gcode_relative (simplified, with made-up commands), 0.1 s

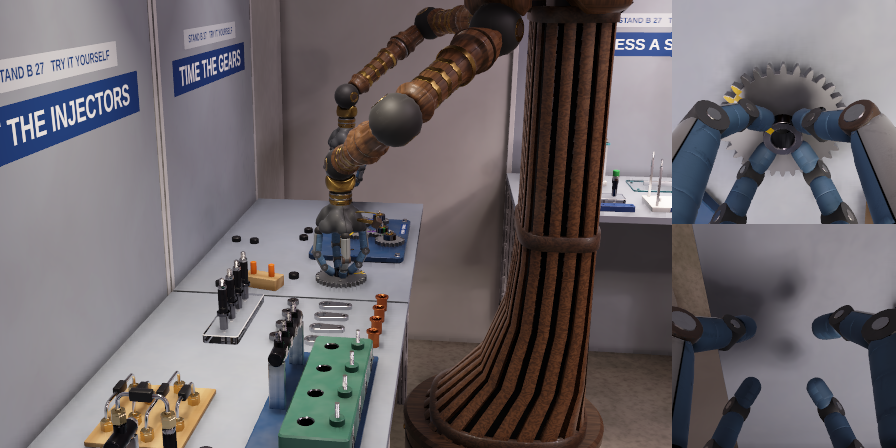R 536 -412 109, 0 0 -100, 70 71 0, 78, tips 0 -49 179, 49 0 179, 0 49 179, -48 0 179. L 455 266 29, 0 0 -100, -35 94 0, 30, tips 0 24 178, 26 0 178, -1 -25 178, -24 0 178. Base. Camera 163 2208 742, 15 -95 -29, -99 -15 0

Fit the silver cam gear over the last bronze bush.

T2 G91 G1 X0.1 Y0.1 Z7.8 A0.1 B0.1 C0.3 S15.4
T2 M100 (thumb) 0.0 -2.4 -1.7
T2 M100 (index) -2.6 0.0 -2.1
T2 M100 (middle) 0.4 2.0 -2.1
T2 M100 (ring) 2.6 0.0 -2.1
